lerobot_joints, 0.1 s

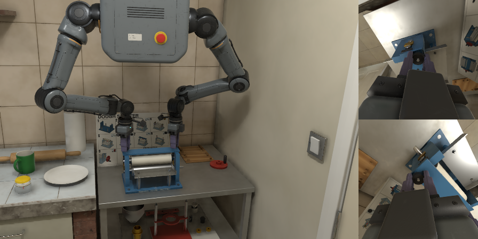R joints 19 42 -74 110 -63 -57 -108, 201 -163 171, -1 0 -100, -89 46 0, 27. L joints -19 24 -45 111 -16 -81 136, 170 85 172, 0 0 -100, 94 -34 0, 27. Torso joints 764. Base. Camera -1299 46 761, 95 -14 -29, -14 -99 4
{"right_j1.pos": 19.0, "right_j2.pos": 42.2, "right_j3.pos": -74.3, "right_j4.pos": 109.9, "right_j5.pos": -62.8, "right_j6.pos": -56.6, "right_j7.pos": -107.7, "right_grip.pos": 29, "left_j1.pos": -18.6, "left_j2.pos": 24.1, "left_j3.pos": -45.5, "left_j4.pos": 111.4, "left_j5.pos": -15.9, "left_j6.pos": -81.1, "left_j7.pos": 136.3, "left_grip.pos": 29, "t1.pos": 763.8, "forward.pos": 0.0, "left.pos": 0.0, "turn_left.pos": 0.0}

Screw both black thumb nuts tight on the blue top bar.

{"right_j1.pos": 13.7, "right_j2.pos": 41.6, "right_j3.pos": -67.5, "right_j4.pos": 110.1, "right_j5.pos": -64.4, "right_j6.pos": -58.6, "right_j7.pos": -86.6, "right_grip.pos": 0, "left_j1.pos": -16.5, "left_j2.pos": 24.2, "left_j3.pos": -44.6, "left_j4.pos": 110.8, "left_j5.pos": -29.8, "left_j6.pos": -80.8, "left_j7.pos": 124.9, "left_grip.pos": 0, "t1.pos": 763.3, "forward.pos": 0.0, "left.pos": 0.0, "turn_left.pos": 0.0}
